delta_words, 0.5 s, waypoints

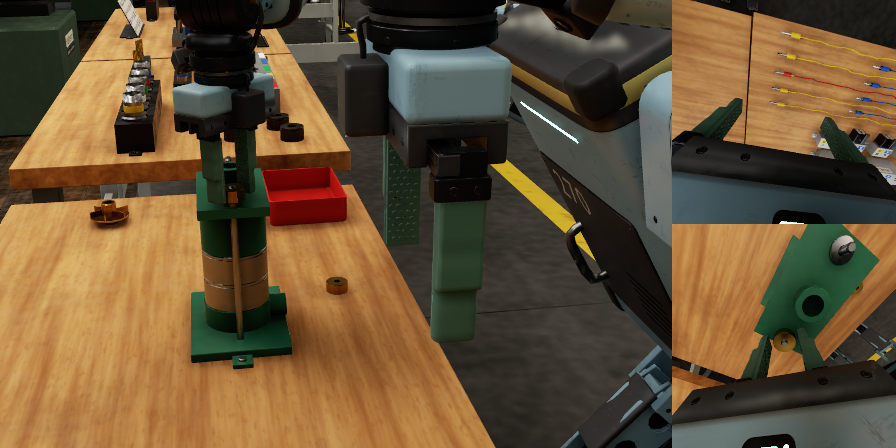R -121 309 902, 1 100 -1, 61 0 79, 37. L 46 189 419, 0 100 0, 13 0 -99, 110. Base. Camera 516, 0 37 93, 100 1 0

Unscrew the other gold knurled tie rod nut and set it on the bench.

R right 0 cw 26 close 13 L right 0 B500500500
